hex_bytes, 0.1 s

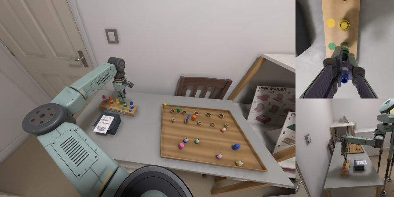R -168 463 510, -1 100 -1, 28 1 96, 7. Base. Camera 581, 0 67 74, 100 0 0

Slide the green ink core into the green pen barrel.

800800800800800800F45800800800
